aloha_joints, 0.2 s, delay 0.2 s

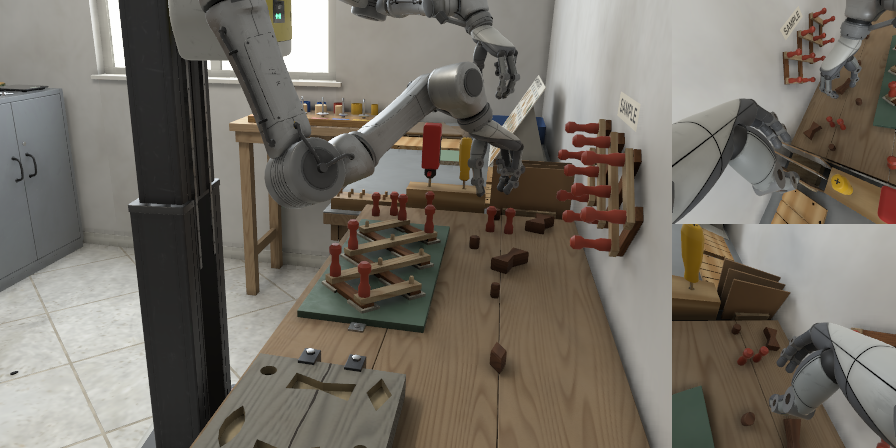R joints 19 13 -42 111 10 -79 20, 553 -20 950, 1 -1 -100, 84 54 0, 42, tips 14 21 134, 26 79 135, 7 80 135, -11 44 71. L joints 39 73 -47 128 64 -54 19, 562 249 1108, 0 0 -100, -71 71 0, 46, tips 13 -20 134, 26 -82 135, 6 -81 135, -11 -43 71. Torso joints 895. Camera 413 -1218 1275, -14 94 -33, 99 14 0
[0.676, 1.267, -0.819, 2.242, 1.121, -0.936, 0.337, 0.44, 0.013, -0.020, 0.134, 0.026, -0.082, 0.135, 0.006, -0.081, 0.135, -0.011, -0.043, 0.071, 0.336, 0.231, -0.729, 1.933, 0.178, -1.378, 0.356, 0.40, 0.014, 0.021, 0.134, 0.026, 0.079, 0.135, 0.007, 0.080, 0.135, -0.011, 0.044, 0.071, 0.895]

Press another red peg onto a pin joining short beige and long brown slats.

[0.676, 1.267, -0.819, 2.245, 1.121, -0.937, 0.340, 0.44, 0.013, -0.020, 0.134, 0.026, -0.082, 0.135, 0.006, -0.081, 0.135, -0.011, -0.044, 0.071, 0.520, 0.223, -0.827, 1.694, 0.373, -1.196, 0.283, 0.41, 0.014, 0.022, 0.134, 0.025, 0.080, 0.135, 0.006, 0.080, 0.135, -0.011, 0.043, 0.071, 0.894]
